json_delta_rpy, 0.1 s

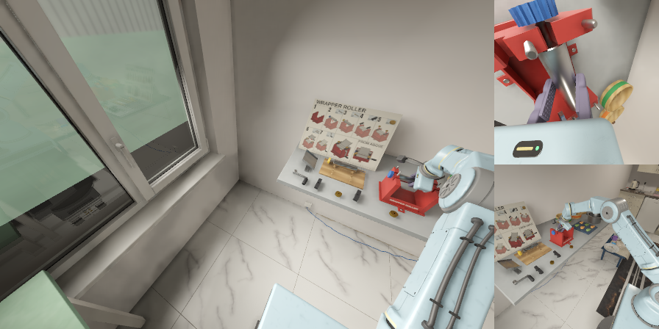R 786 -155 112, 49 0 -87, 87 0 49, 32. Base. Camera 12 226 628, 64 37 -67, 50 -87 0

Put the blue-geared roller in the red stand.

{"arm": {"grip": 0.56}}
